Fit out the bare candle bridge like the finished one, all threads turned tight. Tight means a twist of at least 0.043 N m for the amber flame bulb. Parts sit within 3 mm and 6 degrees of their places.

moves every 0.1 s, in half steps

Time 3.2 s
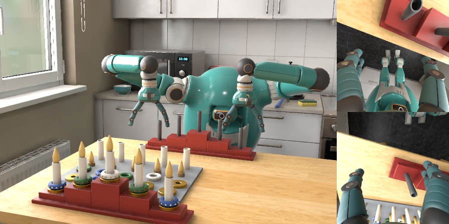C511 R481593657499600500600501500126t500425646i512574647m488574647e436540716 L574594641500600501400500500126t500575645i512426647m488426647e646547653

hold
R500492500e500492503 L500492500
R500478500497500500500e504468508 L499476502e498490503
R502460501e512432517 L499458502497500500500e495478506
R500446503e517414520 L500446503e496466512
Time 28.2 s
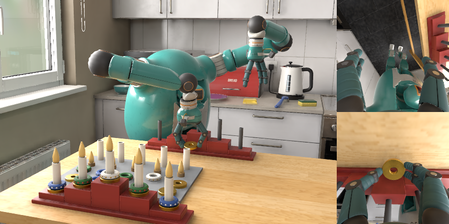C511 R522601616508598516404503527045t500469646i512531647m488531647e444529602 L590553678500600499434500425126t500575645i512426647m488426647e632512737

R502470501469500514500
R502478501473500512500
R500486500484500508500
R498494499493500502500
R500500500
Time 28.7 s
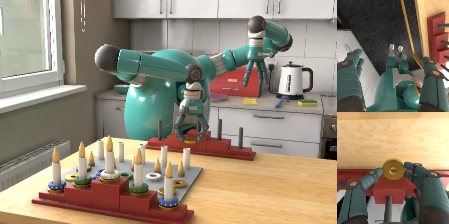C511 R522597615501600500404501527045t500469646i512531647m488531647e450524602 L590553678500600499434500425126t500575645i512426647m488426647e632512737

hold
hold
hold
R500488500
R500470500502500501500
R500442503500498503500
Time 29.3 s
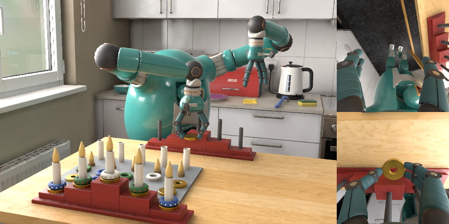C511 R523592615500600500404500526045t500469646i512531647m488531647e450523602 L590553678500600499434500425126t500575645i512426647m488426647e632512737

R502420507500492503500e500462510
R508402516500476500500e506458512
R516398529500458500500e514458511
R519420542500444500500
R521448548500436500500
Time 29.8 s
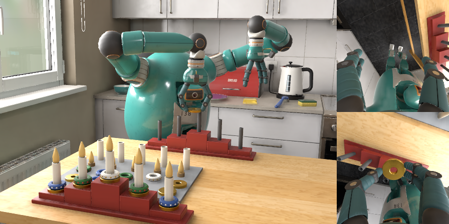C511 R526570622500600500400500497045t500469646i512531647m488531647e453513605 L590553678501600499434500425126t500575645i512426647m488426647e632512737

R524472548502434501500
R522486544502440501500
R514498531501456498500
R508504519501474498500
R504504508500488500500
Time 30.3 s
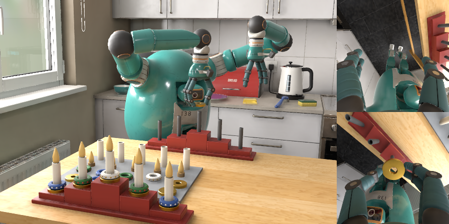C511 R530566632500600500413500451045t500469646i512531647m488531647e461513604 L590553678500600499434500425126t500575645i512426647m488426647e632512737

hold
hold
R502508501
R504516501
R503520500
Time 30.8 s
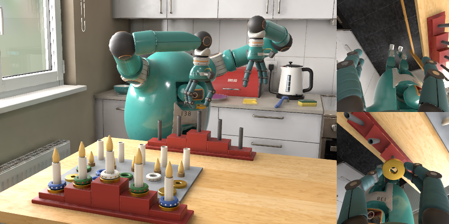C511 R531569632499600500413499451045t500469646i512531647m488531647e462513604 L590553678500600499434500425126t500575645i512426647m488426647e632512737

R503518500
R502514501
R500514500
R500516500e498500499
R500520500
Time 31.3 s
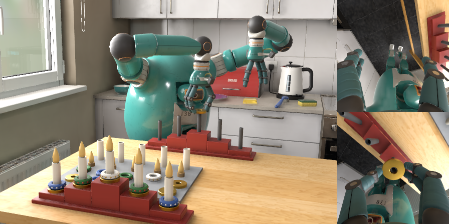C511 R531573632499600500413499451045t500469646i512531647m488531647e462515603 L590554678500600500434500425126t500575645i512426647m488426647e632512737

R500532500
R500546500
R500558500
R500558500
R500546500
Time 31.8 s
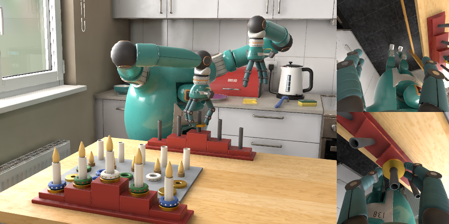C511 R531586632499600500413499451045t500469646i512531647m488531647e464521601 L590553678500600499434500425126t500575645i512426647m488426647e632512737

R500532500
R500518500
R500510500
hold
hold
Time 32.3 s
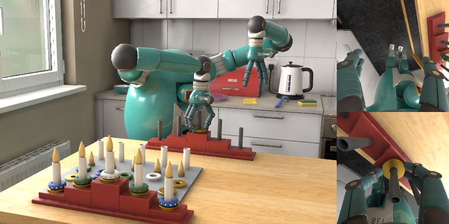C511 R531591632500600500413500450045t500469646i512531647m488531647e464524600 L590553678500600499434500425126t500575645i512426647m488426647e632512737

hold
R500498500t500503499i500498499m500496499
R500492500t500501500i500499500m500499500
R500478500t500499500i500502500m500502500
R498460499t500497500i500503500m500503500
R495434496t500496500i500504500m500504500e488462513
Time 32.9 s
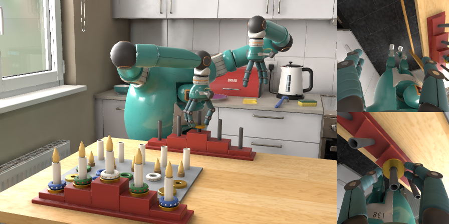C511 R531584632500600500413500451050t500467646i512533647m488533647e463521601 L590554678500600499434500425126t500575645i512426647m488426647e632513737

R489414492499500502500t500494500i500505500m500505500
R479412482t500496500i500503500m500503500
R464428471
R448452456500498500500
R434478445
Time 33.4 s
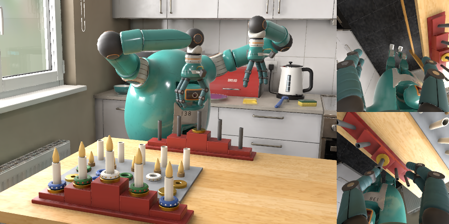C511 R523566625499600499413499450057t500462646i512537647m488537647e452513605 L590554678500600499434500425126t500575645i512426647m488426647e632512737

R420494437502498501500
R411500428
R408502426500498500500e404508538
R408504426499498502500e413504542
R410506427499496502500
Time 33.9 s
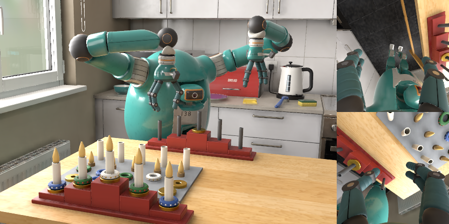C511 R497565604499600500414499448057t500462646i512537647m488537647e426516614 L590553678500600499434500425126t500575645i512426647m488426647e632512737

R411506425
R410510427
R410512427498498499500
R411514425498496499500
R411516425
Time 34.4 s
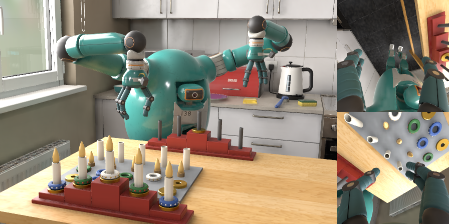C511 R471569583500600500416500446057t500462646i512537647m488537647e411518624 L590553678500600499434500425126t500575645i512426647m488426647e632512737

R410520427499498502500
R411524428499498502500
R413528427
R414534428500498500500
R416542432498496499500
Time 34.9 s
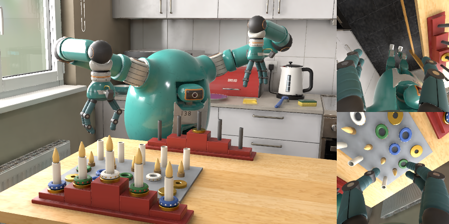C511 R447577563500600500417500445057t500462646i512537647m488537647e408519627 L590553678500600499434500425126t500575645i512426647m488426647e632512737

R421550435
R430560443499498502500
R443568452499498502500
R458574463
R472574474
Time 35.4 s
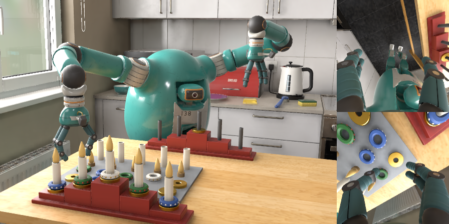C511 R430595550499600500418499443057t500462646i512537647m488537647e411524622 L590553678500600499434500425126t500575645i512426647m488426647e632512737

R487560488
R495542496e508504493
R498522499
hold
hold
hold
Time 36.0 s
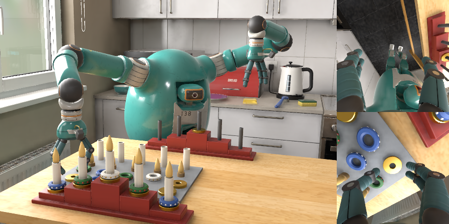C511 R429603549499600499418499443057t500462646i512537647m488537647e413526620 L590553678500600499434500425126t500575645i512426647m488426647e632512737

R502514501
R503528502
R502534501
R499532502
R500524500
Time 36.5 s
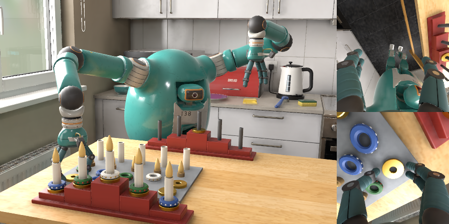C511 R429608549499600499418499443057t500462646i512537647m488537647e413527619 L590554678500600499434500425126t500575645i512426647m488426647e632512737

R500516500
R500518500
hold
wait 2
Rt500504500i500496500m500496500
Rt500512500i500488500m500488500
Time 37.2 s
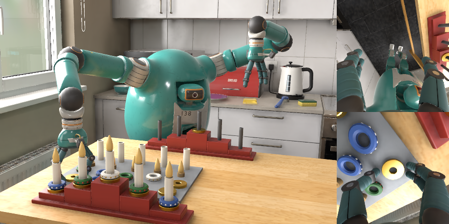C511 R429609549499600499418498443057t500462645i512537646m488537646e414527618 L590554678500600499434500425126t500575645i512426647m488426647e632512737

hold
Rt500512500i500488500m500488500
Rt500503500i500499500m500499500
Rt500506499i500498500m500498500
Rt500507498i500498499m500497499
R497516500t500508498i500496499m500496499
R497514500t500508499
R497512500m500496500
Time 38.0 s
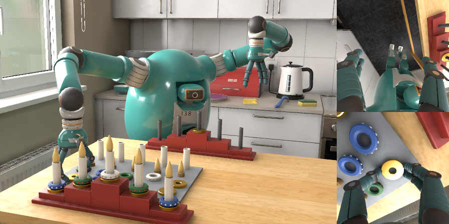C511 R430609549499600499418499443045t500467645i512529646m488530646e414527618 L590554678500600499434500425126t500575645i512426647m488426647e632512737

R497510500
R498508499
R498506499
R497504500
R497500500
R497494500
R500486500t500506499
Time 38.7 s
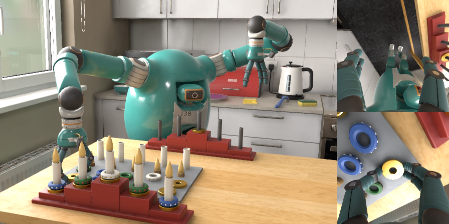C511 R429609549499600499418499443044t500468645i512529646m488530646e413527619 L590553678500600499434500425126t500575645i512426647m488426647e632512737

R504470501m500495499
R509456504501498498500
R522442514
R541432526503496500500
R560432540503492500500
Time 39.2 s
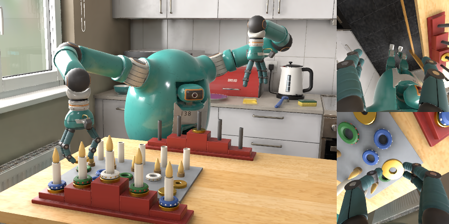C511 R436593553500600500419500441044t500468645i512529646m488530646e411523622 L590553678501600499434500425126t500575645i512426647m488426647e632512737

R579440552500488500500
R591450559500488500500
R599460562502488501500
R602468564503488500500
R604474565501488498500
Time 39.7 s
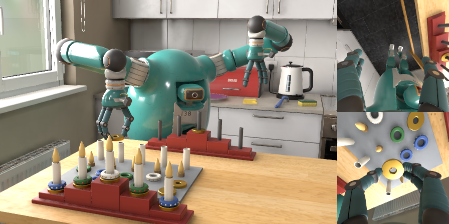C511 R460582568500600500426500433044t500468645i512529646m488530646e410520624 L590553678500600499434500425126t500575645i512426647m488426647e632512737

R604478565501486498500
R604482565503486500500e534498471
R605486567502488501500e542494467
R608488566500488500500
R605490567501486498500
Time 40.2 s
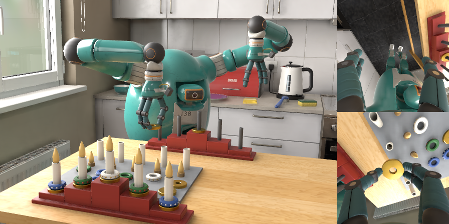C511 R492577589500600500436500424044t500468645i512529646m488530646e420519616 L590553678500600499434500425126t500575645i512426647m488426647e632512737

R605492567501486498500
R605494567503486500500
R605496567503486500500e592494461
R608496566500488500500e598492466
R608496566500488500500e606492472
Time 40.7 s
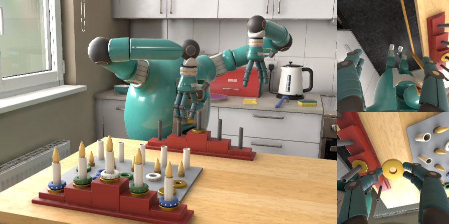C511 R521575607499600500446500416044t500468645i512529646m488530646e444518605 L590553678501600499434500425126t500575645i512426647m488426647e632512737

R605500567501486498500
R604498565501486498500
R597500561501488498500
R585502554500490500500
R558508536498494499500
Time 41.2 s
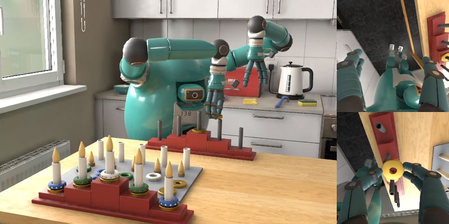C511 R545575623499600500455500411044t500468645i512529646m488530646e474518602 L590553678501600499434500425126t500575645i512426647m488426647e632512737

R533512520500496497500
R513508510501498498500
hold
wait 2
R501502498
R501502496
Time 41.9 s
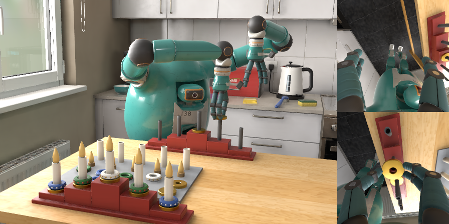C511 R550577626500600500457500410044t500468645i512529646m488530646e478519603 L590553678500600499434500425126t500575645i512426647m488426647e632512737

R501504496
R501506498
R500512500
R500520500e500502500
R500534500
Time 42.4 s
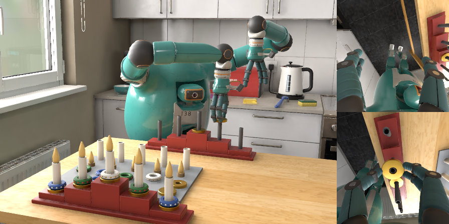C511 R550579625500600500457500410044t500468645i512529646m488530646e478520603 L590553678500600499434500425126t500575645i512426647m488426647e632512737

R500546500
R500558500
R498562499t500506499i500497500m500497500
R498550499
R500534500
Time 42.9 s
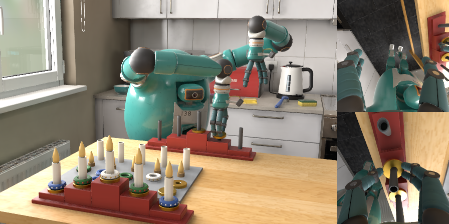C511 R550593625500600500457500410039t500471645i512526646m488527646e479527601 L590554678500600499434500425126t500575645i512426647m488426647e632512737

R500522500
R500516500
hold
hold
R498504499t500504499i500497500m500497500
R498500499t500501500i500499500m500499500
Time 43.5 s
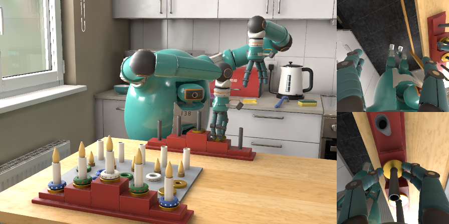C511 R550596625500600500457500410039t500471645i512526646m488527646e480528601 L590554678500600499434500425126t500575645i512426647m488426647e632512737

R498484499t500499500i500501500m500501500
R498462499500500500500t500498500i500503500m500503500
R495430496t500496500i500505500m500504500
R490410490500502500500t500492500i500509500m500508500e483450510
R480416477499506502500i500508500
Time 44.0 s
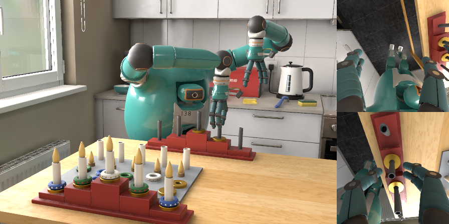C511 R549582624500600500456500410047t500467645i512531646m488531646e477521602 L590553678500600499434500425126t500575645i512426647m488426647e632512737

R466432465499508502500m500506500
R448458449500510500500
R436482435500514500500
R428498423500518500500
R420502417500518500500
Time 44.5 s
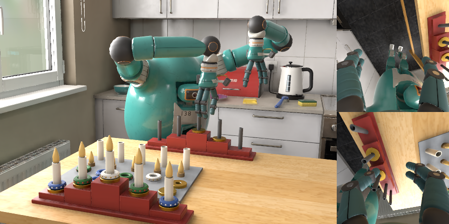C511 R534572608500600499446499416057t500462645i512536646m488537646e460518602 L590553678500600499434500425126t500575645i512426647m488426647e632512737

R417504415500518500500e417502510
R418504413499520502500
R418506413499520502500
R417506415500520500500
R418510416500520500500
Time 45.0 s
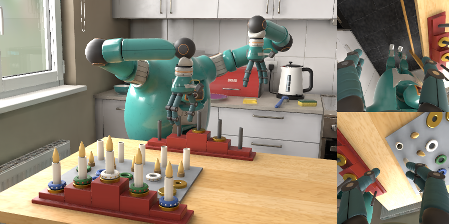C511 R511573585500600500431500428057t500462645i512536646m488537646e440520606 L590553678500600499434500425126t500575645i512426647m488426647e632512737

R419512414499518502500
R419516414499518502500
R419518414500520500500e474504511
R418522416500520500500
R420526417499518502500
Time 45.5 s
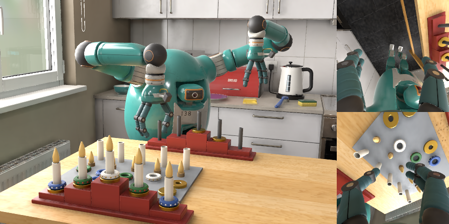C511 R488578561500600500419500442057t500462645i512536646m488537646e431522609 L590553678501600499434500425126t500575645i512426647m488426647e632512737

R421536418499518502500
R426540419498518499500
R431550425498516499500
R438558436499514502500
R453566452499512502500
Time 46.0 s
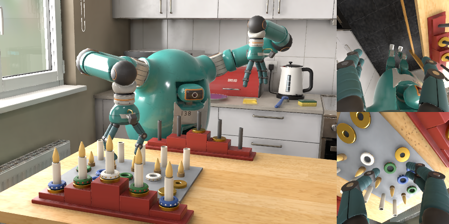C511 R468590540499600501411500455057t500462645i512536646m488537646e434529606 L590553678500600499434500425126t500575645i512426647m488426647e632512737

R470570467497508500500
R484558481
R493542492
R498522499
R502508501500502500500
